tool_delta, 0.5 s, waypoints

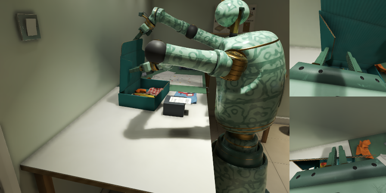R -61 120 1313, -68 71 19, 24 -2 97, 9. L -64 273 1127, -87 30 39, 41 1 91, 56. Base. Camera 1266, 0 37 93, 100 0 0

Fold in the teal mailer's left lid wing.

R500500501500500500501 L505504511500500500499 B500500500
